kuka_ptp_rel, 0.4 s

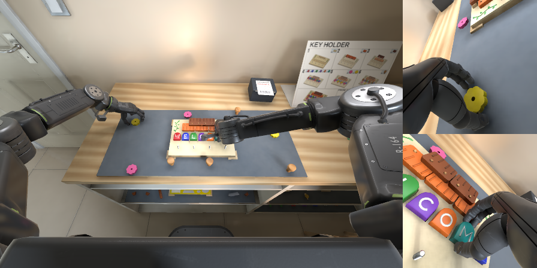R joints 87 31 -116 113 32 -68 103, 502 -71 38, 5 0 -100, 100 1 5, 31, tips 13 16 104, 20 59 105, 5 60 105, -9 35 47, -18 36 43. L joints 75 48 -97 57 130 -52 -74, 595 314 22, 0 0 -100, -45 89 0, 51, tips 13 -7 104, 20 -71 105, 5 -71 106, -8 -34 55, -18 -33 50. Torso joints 725. Base. Head 0 54. Camera 127 1 566, 59 0 -81, 0 -100 0

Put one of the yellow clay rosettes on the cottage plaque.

R: PTP_REL {A1 -0.17, A2 -0.05, A3 0.07, A4 0.04, A5 -0.39, A6 -0.36, A7 0.29}
R: GRIP(35.6)
R: SET_thumb({thumb_x -0.2, thumb_y -20.1, thumb_z 4.0})
R: SET_index({index_x 1.6, index_y 12.1, index_z 2.0})
R: SET_middle({middle_x -0.8, middle_y 10.9, middle_z 3.0})
L: PTP_REL {A1 0.21, A2 -0.15, A3 -0.27, A4 -0.10, A5 -0.47, A6 0.30, A7 0.72}
L: GRIP(21.3)
L: SET_thumb({thumb_x 0.0, thumb_y -9.6, thumb_z -0.9})
L: SET_index({index_x 0.0, index_y 7.4, index_z 0.1})
L: SET_middle({middle_x 0.0, middle_y 7.6, middle_z -0.9})
L: SET_little({little_x -0.2, little_y 0.0, little_z -1.2})
